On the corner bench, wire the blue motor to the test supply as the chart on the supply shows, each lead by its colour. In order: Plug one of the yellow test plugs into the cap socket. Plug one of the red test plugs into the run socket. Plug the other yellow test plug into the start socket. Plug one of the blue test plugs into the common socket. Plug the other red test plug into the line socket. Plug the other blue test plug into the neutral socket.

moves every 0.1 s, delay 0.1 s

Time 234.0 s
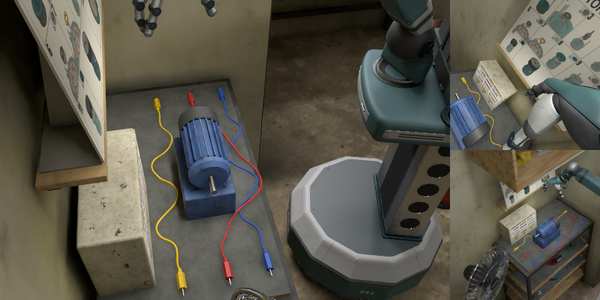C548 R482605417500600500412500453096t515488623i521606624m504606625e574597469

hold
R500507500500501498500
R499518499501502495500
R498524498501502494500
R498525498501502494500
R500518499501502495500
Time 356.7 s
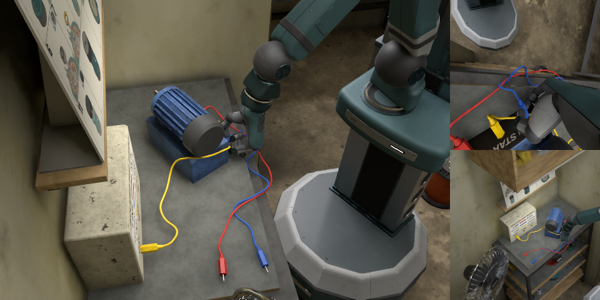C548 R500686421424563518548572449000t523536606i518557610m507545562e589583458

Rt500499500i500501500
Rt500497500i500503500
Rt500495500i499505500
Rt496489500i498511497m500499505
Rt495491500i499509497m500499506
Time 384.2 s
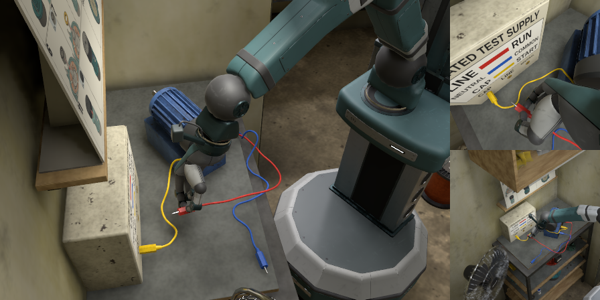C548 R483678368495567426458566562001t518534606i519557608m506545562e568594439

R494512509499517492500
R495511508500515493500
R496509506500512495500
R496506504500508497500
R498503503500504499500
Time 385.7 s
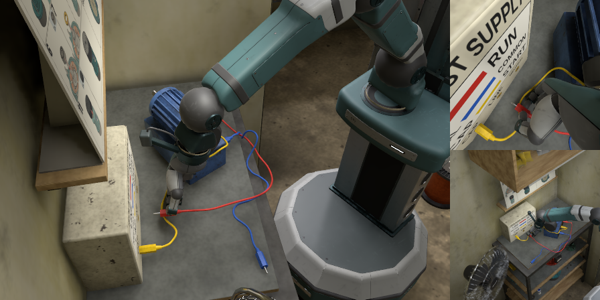C548 R473686372483567428485570570001t518534606i519557608m506545562e560600436

R486502497t501514493i503486492m500500501
R492501499
R497500500
hold
hold
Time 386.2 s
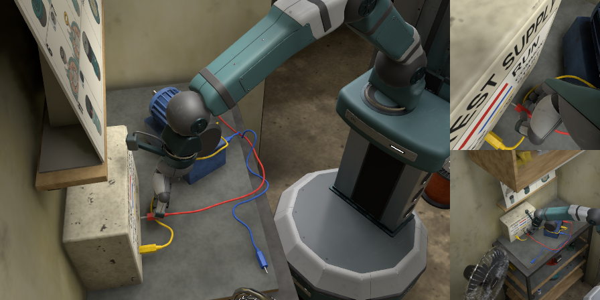C548 R468687371483567428482570569001t517534606i518557609m506545563e556604434

R499500500500501500500
R497500499500502500500
R495501499
R495500499
R495499499500500500500
R496500499
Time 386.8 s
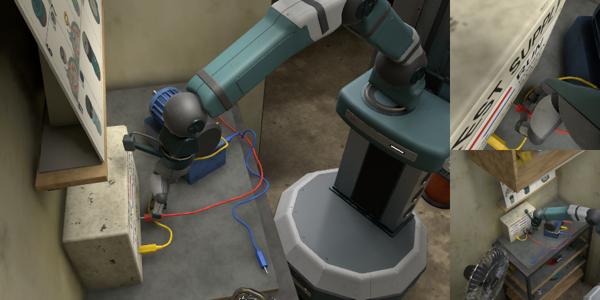C548 R466687370482567428484570570001t517535606i518557609m506545563e554605434

R497500499t502515491i503485490
Rt503518490i504482488
Rt503521488i505480486
Rt504523485i505478483
Rt504526482i506475480
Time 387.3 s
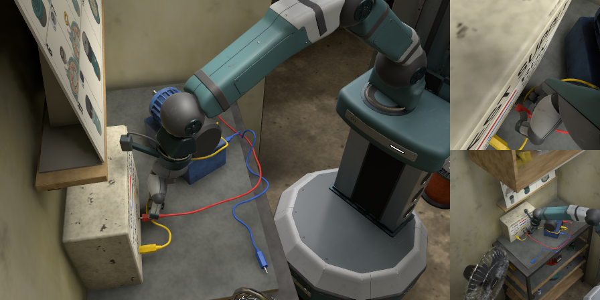C548 R465687370482567428484570570001t517535606i518557609m506545563e554606433

R499499500502500498500t505527480i507474478
R499498500503500495500
R498498500503499496500
R496498500502499498500
R495499499501500499500
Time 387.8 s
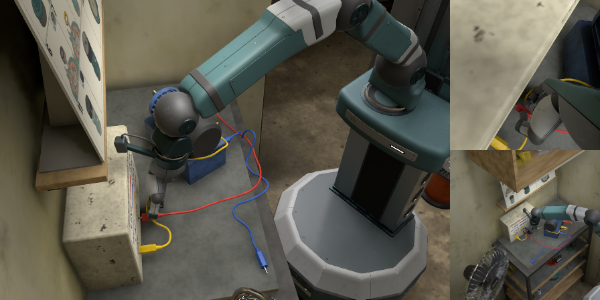C548 R465686370485570430487568572001t517535606i518557609m506545563e552608433

R494499499
R493499499
R493499499
R492499499
R492499499
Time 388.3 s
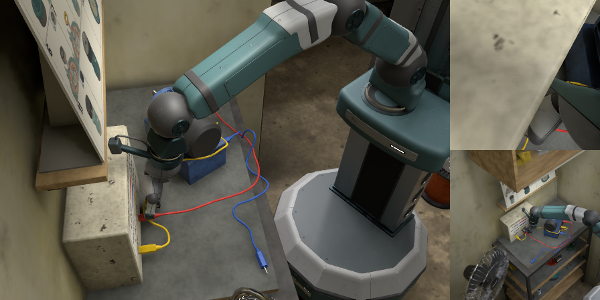C548 R463686370486571431488568572001t517535606i518557609m506545563e550610432

hold
hold
R496499499
R497499500
R499499500
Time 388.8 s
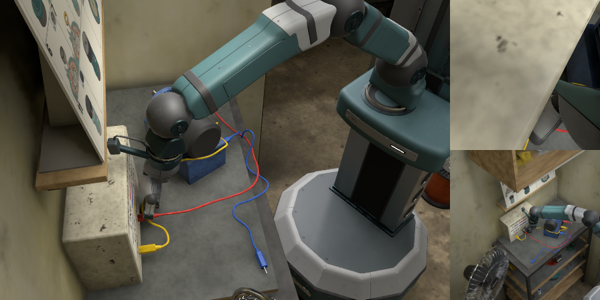C548 R463686370486571431488568572001t516535606i518557609m506545563e550610432

R501499500500499500500
Rt505528479i507473477
hold
hold
Rt505526481i507474479
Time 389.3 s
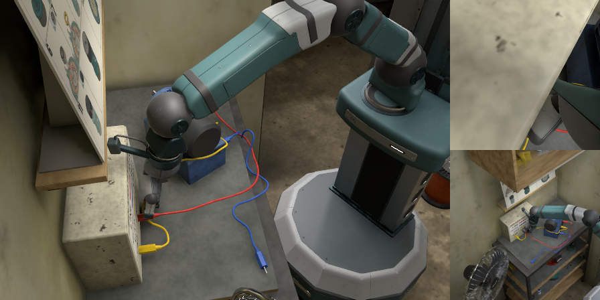C548 R463686370487571431487568572000t517536607i518557609m506545563e551610432

Rt503516490i504484488m500499504
Rt501502498i500500496m500499509
Rt500492500i499509499m500501508
Rt500491500i499510498m500500507
R500500501t500490501i499510500m500499504
Rt500496500m500499503
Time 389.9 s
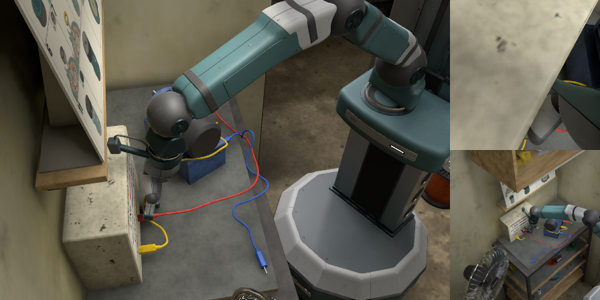C548 R463686370487571431487568572011t517529606i518565607m506544572e551610432

Rt501500500i499504500
Rt500501500
Rt500501500i500501500
hold
Ri500500501
Ri500499501
R502497502i500499500
R506492507500501500500t500499500i500499500
R511485511500500500500
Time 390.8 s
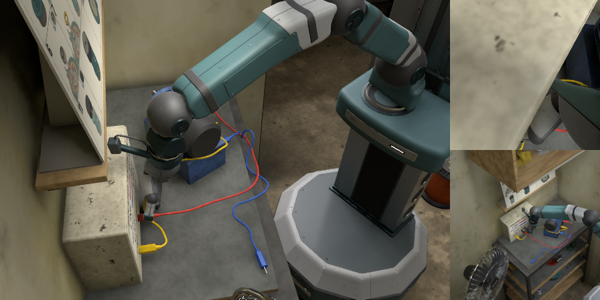C548 R464685371487571431487568572013t517527606i517568607m506544574e552608433

R515478509500496501500
R517476504500492503500
R518478499500487505500
R517481495501484506500
R517483493501482507500
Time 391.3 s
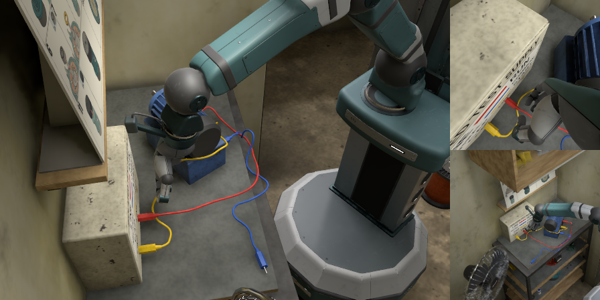C548 R472675373492570430474567570014t517526606i517568608m506544574e561599438

R517485493501482507500
R519487493501482507500
R520490492501483507500
R521494491501483507500
R521496491501483507500
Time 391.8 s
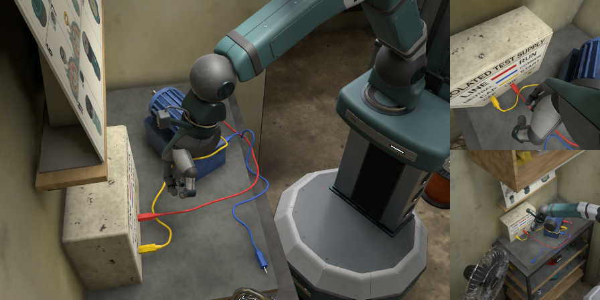C548 R481669370504572430448561560014t517526606i517568608m506544574e568594440

R522497491502482508500
R522498491502482508500
R522499490502483508500
R522500490502483508500
R522500490502483508500
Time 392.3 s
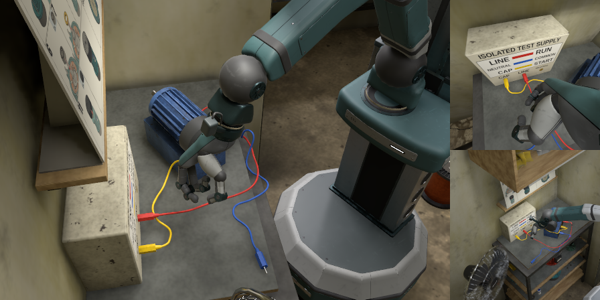C548 R492667365515575436424550541014t517526606i517568608m506544574e575590443

R522500491502484508500
R522502491502484508500
R522503491502483508500
R521505491502483509500
R520507491502484509500
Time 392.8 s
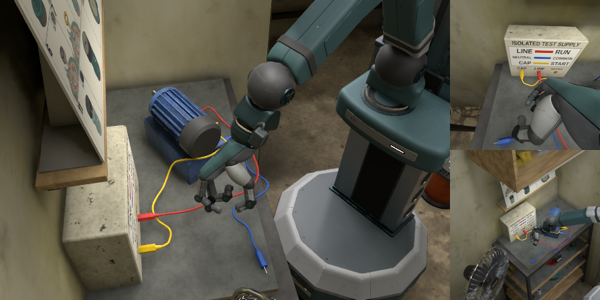C548 R505669361522581445407535514014t517526606i517568608m506544574e582587445

R519511491502484509500
R518513492502484510500
R517514493502484510500
R516515493502484510500
R516516493503484510500
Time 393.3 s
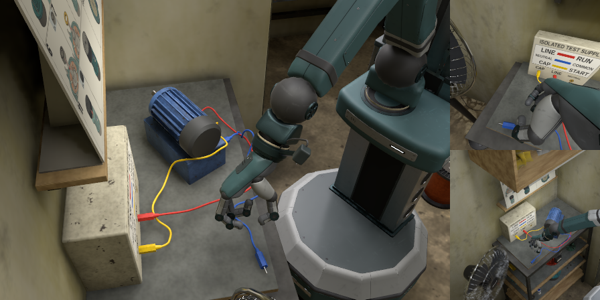C548 R513674357522586454402520490014t517526606i517568608m506544574e585586445

R516517493502485510500
R515515494502486510500
R513513495502488509500
R510510496501491506500
R507507496501494504500
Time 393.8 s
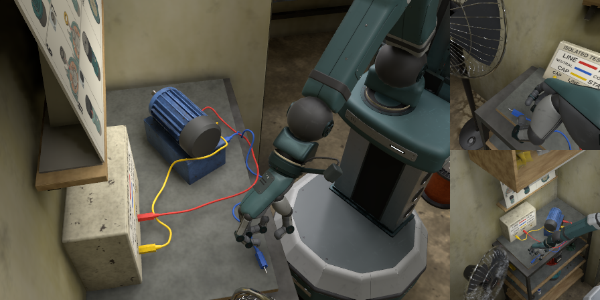C548 R520682355517592464406503465014t517526606i517568608m506544574e585586443

hold
hold
hold
R495508498499501500500
R489516497499502500500
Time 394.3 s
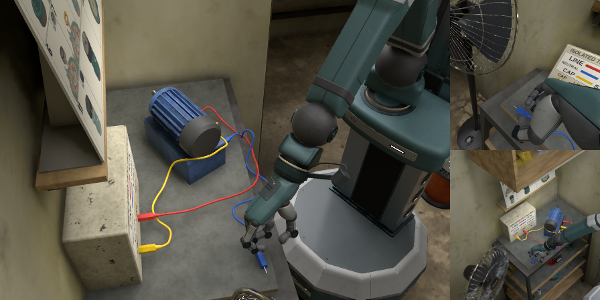C548 R522684354515593465408500460014t517526606i517568608m506544574e584587442

R487520496
R490519497500502500500
R494516498
R497513500
R499507501
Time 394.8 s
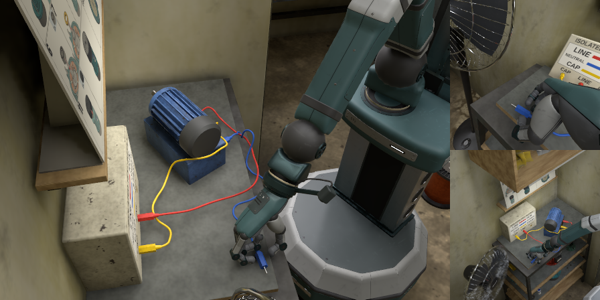C548 R517694352515592464407500462014t517526606i517568608m506544574e579591436

hold
R500501500500500500500
hold
Rt500505500i501495500
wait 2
R500501500i500495500
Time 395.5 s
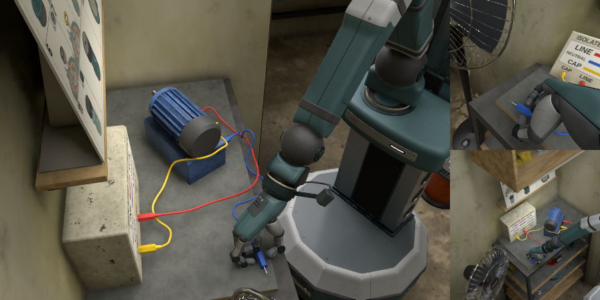C548 R517695352515592464407500462010t518529606i518564608m506544574e579591436

Ri500495500
Rt499502500i500495500
Rt500503500i501495500
Rt499504500i500498500
Rt500501499i500499499m500500499
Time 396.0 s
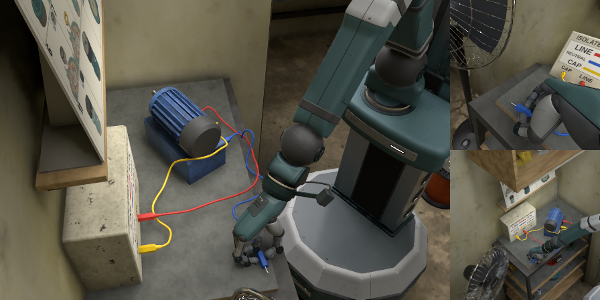C548 R517695352515592464407500462004t518532607i518558608m506544574e579591436

Rt500502498i500497498m500500497
hold
Rt500503499i501496499m500500497
Rm500500497
hold
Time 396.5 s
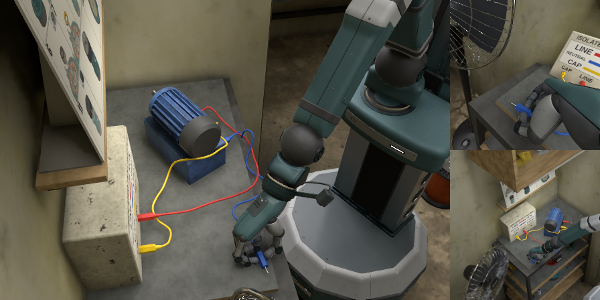C548 R517695352515592464407500462003t518533606i519558608m506544571e579591436

Rm500500497
Rt500504498i501494497m500500497
R500498500t501513493i502486492
R500495500t502522487i504479485m500501498
R500490499t503524485i504478483m500501498
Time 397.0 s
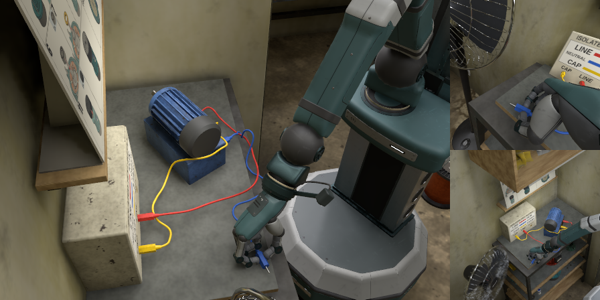C548 R517694352515592464407500462001t518534606i521557607m506544567e579591436

R500486500t503521487i502480486m500500497
R499484501499502498500t503518490i503483489m500500497
R497483502499504497500t502513493i502486492
R494484503498508494500t502512494i502487493m500501498
R491487505498512491500i502487492
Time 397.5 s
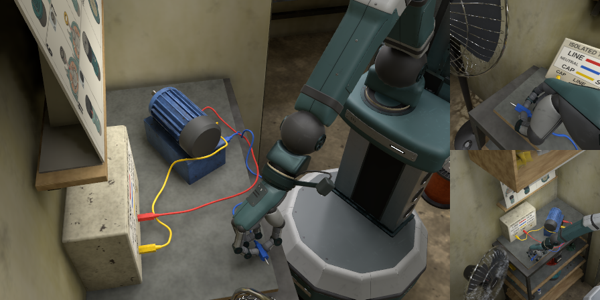C548 R516687353516591463406502466001t518534606i520557608m506545563e581589439

R489487506498514489500
R488487506498515489500
R488487507497516489500
R488487507497516489500
R488487507498516490500
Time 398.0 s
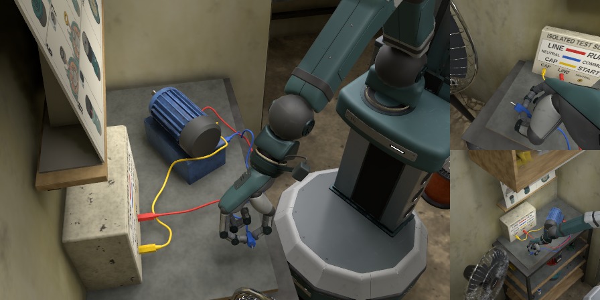C548 R511680355522585453402520491001t518534606i521557608m506545562e581588441

R488488507498515490500
R488488508498516490500
R488488508498516490500
R488489507498516491500
R487490507498516491500
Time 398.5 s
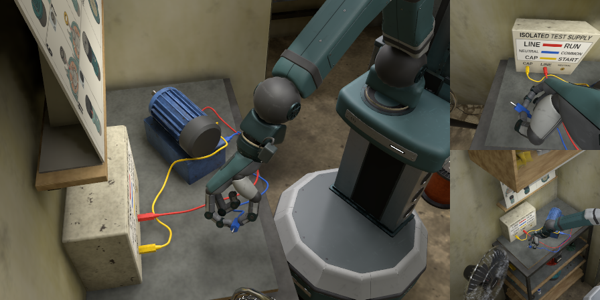C548 R505673359522579443409538517001t518534606i521557608m506545562e580588443

R485491508498517491500
R485493509498517491500
R484496510498517492500
R483497510499517492500t503513493i500487491m500500501
R482499510499517492500
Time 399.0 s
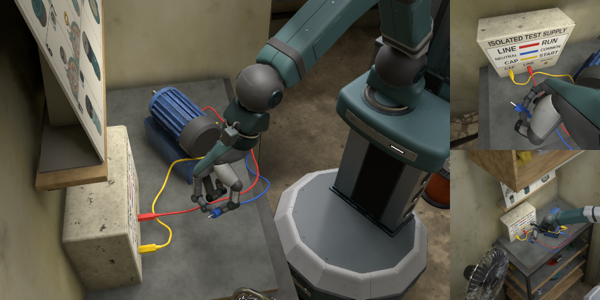C548 R497669363515573433428554543002t518534606i521557608m506545562e577589442

R482500510499517492500
R482501511499518493500
R483503510499518493500
R484505509499518493500
R485507509499517493500
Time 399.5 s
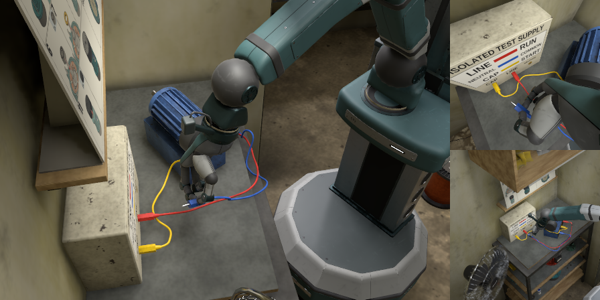C548 R487670368502570429453564561002t519534606i520557608m506545563e571592440

R486508508499517493500
R487511507500518493500
R488512507500517493500
R490511506500515494500
R492508504500512496500
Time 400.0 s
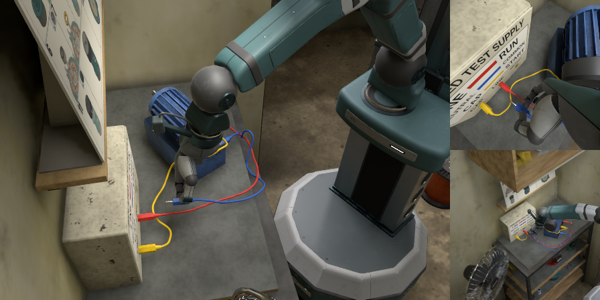C548 R481675371491570429479568570002t519534606i520557608m506545563e566596438

R495506503500508497500
R497504502500504498500
hold
R500500500
R500499500500500500500
hold
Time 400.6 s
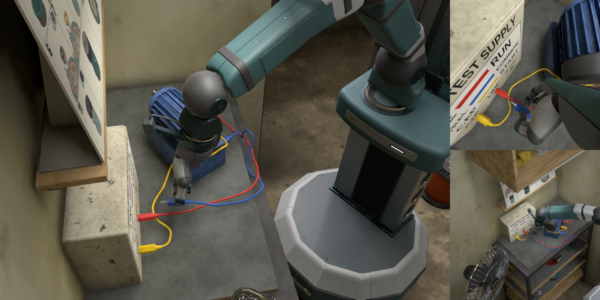C548 R479677372486571430489569572002t519534606i520557608m506545563e563598437

R500500500
hold
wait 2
R493499504502498498500
R485499508505495496500
R478502514506494495500
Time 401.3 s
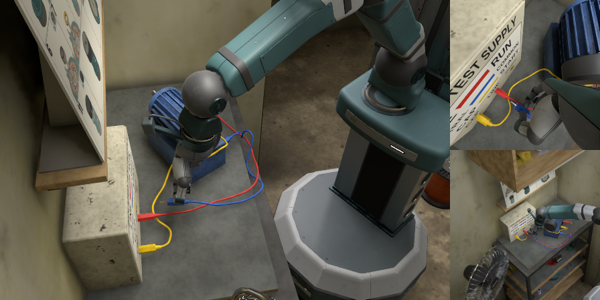C548 R478677373487571431489568572002t519534606i520557608m506545563e562598437

R477506518505494495500
R481509520503496497500
R486512519
R492513516
R496513513
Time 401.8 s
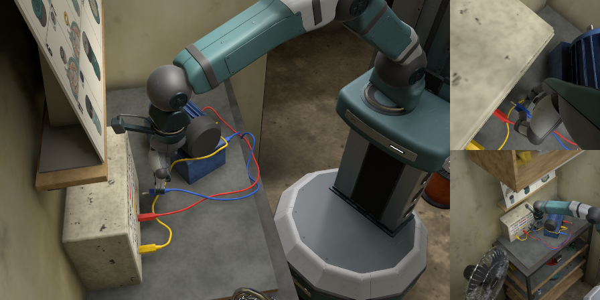C548 R469681382498577436487563576002t519534606i520557608m506545563e553605437

R497512511500500500500
R498510510
R499507506
hold
Rt500514493i501486492
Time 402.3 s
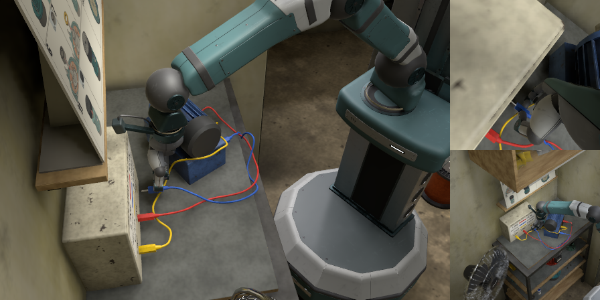C548 R467686387498577436487563576002t519534606i520557608m506545563e552605438

hold
hold
hold
hold
hold
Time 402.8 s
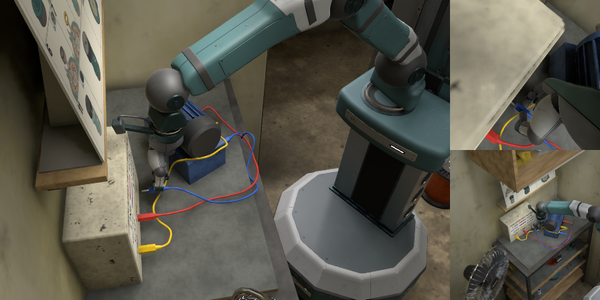C548 R467686387498577436487563576001t518535606i521557609m506545563e552605439

hold
hold
R498500502501502498500
R496500503502503496500
R494500503502503495500
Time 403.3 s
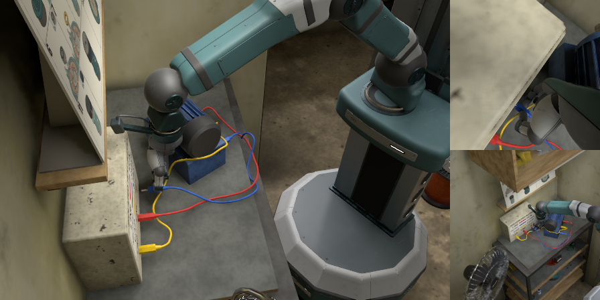C548 R467686388498577437490563577001t518535606i521557610m506545563e551606438

R494500502502502496500
R495500501
R495500499
R495500499
R495500499
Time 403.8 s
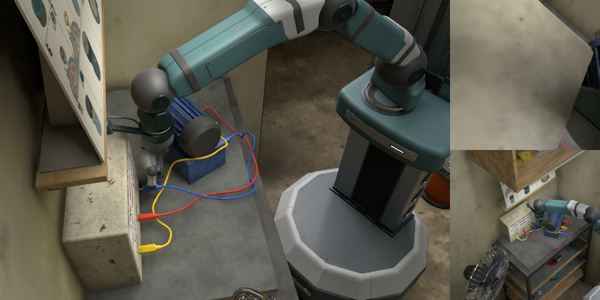C548 R464686388500579438494561579001t518535606i521557610m506545563e548610437

Rt502515492i501484489
Rt503518490i502481487
R498500500t504521487i503479484
Rt504523485i504477481
Rt505525483i506475479
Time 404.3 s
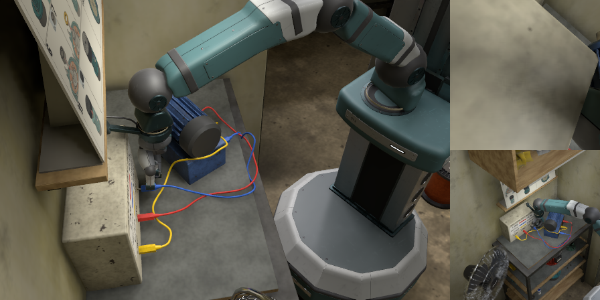C548 R463686388500579438494561579001t516535606i519557610m506545563e547611437

Rt506527481i507473476
hold
hold
R499500500
R497500500
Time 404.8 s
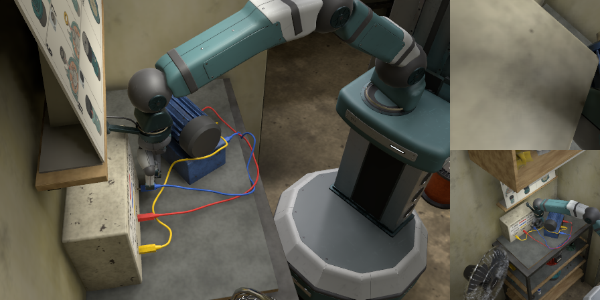C548 R463686388500579438494561579001t516536606i518558610m506545563e547611437

R495500500
R494500499
R494500499
R493500499
R492500499t506526483i507472475
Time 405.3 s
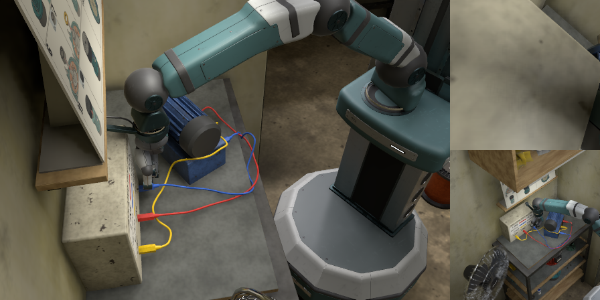C548 R462686388500579439494561579000t515536605i518558610m506545563e545613437

R491500498
hold
hold
R498500500
R501499500500499500500
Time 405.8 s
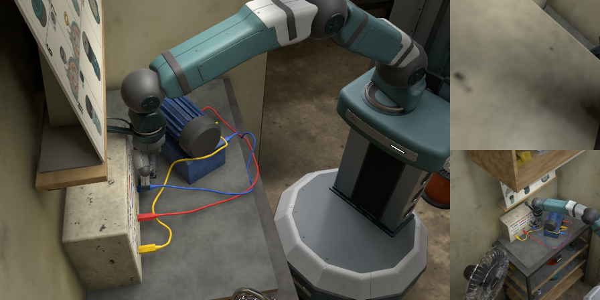C548 R461686388500579439495561579000t515536605i518558611m506545563e544614436

hold
hold
R500500501t505520487i505477482
Rt501507496i501491495
Rt500499500i500501500
Rt500497501i500503500
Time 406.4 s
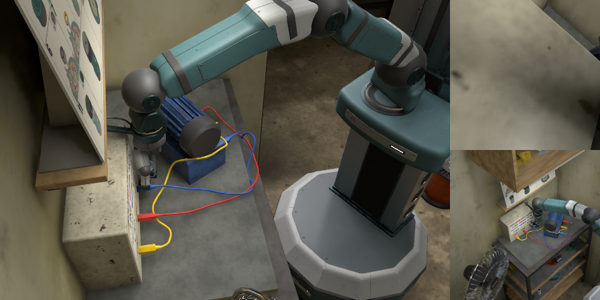C548 R461686388500579439494561579001t515536606i518558611m506545563e545613436

Rt500495501i500506500
Rt500489501i499511498m500499505
Rt501494501i499508498m500498507
Rt502498500i500503498m500498508
Ri500499499m500500506
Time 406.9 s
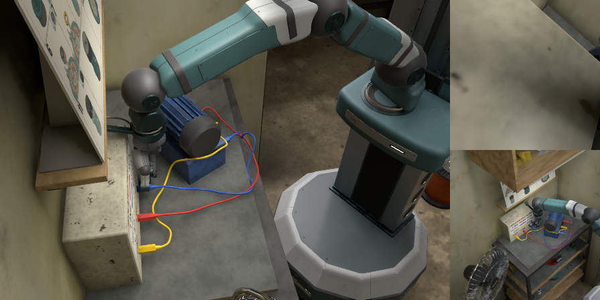C548 R461686388500579439494561579014t515526607i517568609m506544567e545613436

Rm500500504
hold
hold
R503492503t500499500i500501500m500500501
R506484506
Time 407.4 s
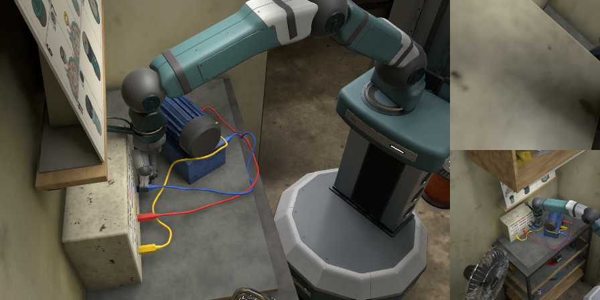C548 R461686388501579439494561579012t517528607i517567608m506543573e545613436

R509475500
R511474490499499501500
R520481477498498503500
R530489470496497506500
R537489469495497508500
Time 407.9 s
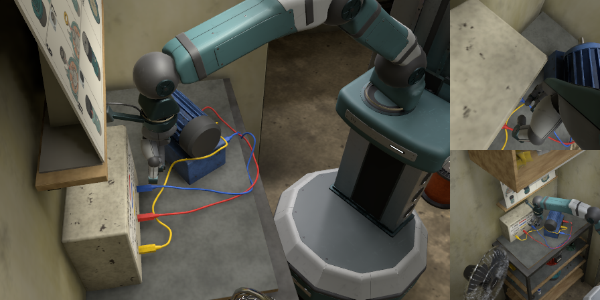C548 R468675383499578437491563577014t517527607i517568608m506543574e551607437

R541485475494497508500
R545485487494498508500
R548488500494499507500
R547492515495501505500
R545495526496503503500
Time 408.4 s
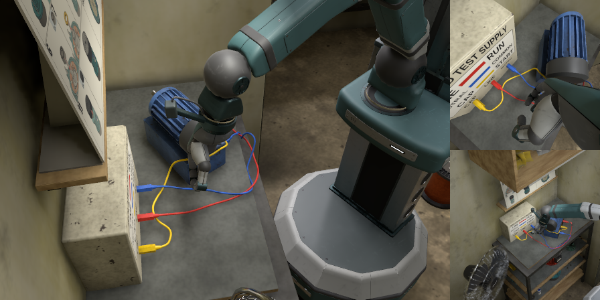C548 R492668376490569428479569569014t517527607i517568608m506543574e576589445

R540496533497504502500
R537496537497504502500
R534497536498504502500
R531497532498503501500
R525498524499503501500
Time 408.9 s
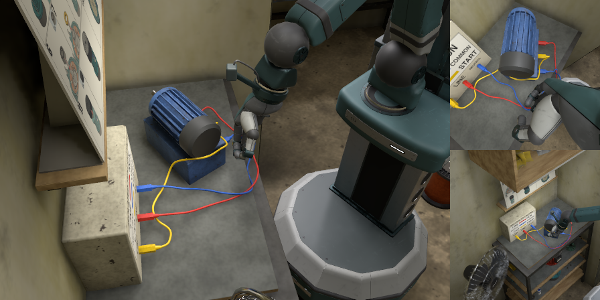C548 R510666392482564426480572567014t517527607i517568608m506543574e594582458

R519498517499502501500
R510499509
hold
hold
hold
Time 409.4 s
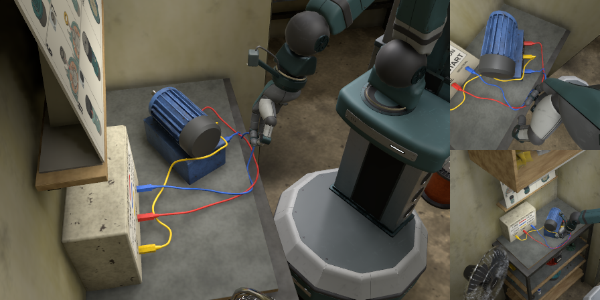C548 R516666398479563425481572566014t517527607i517568608m506543574e604581466

hold
hold
hold
hold
hold
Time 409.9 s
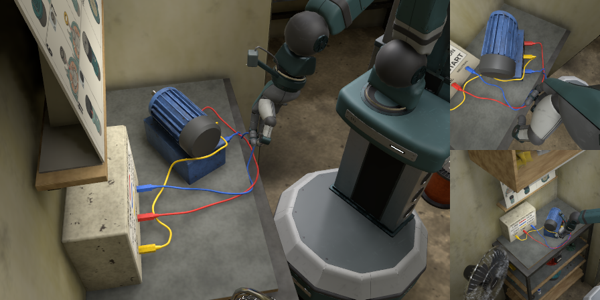C548 R516666398479563425481572566014t517527607i517568608m506543574e604581465

hold
hold
hold
hold
hold
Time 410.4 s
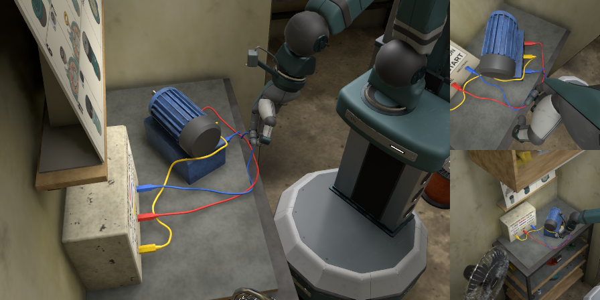C548 R516666398479563425481572566014t517527607i517568608m506543574e604581465

done
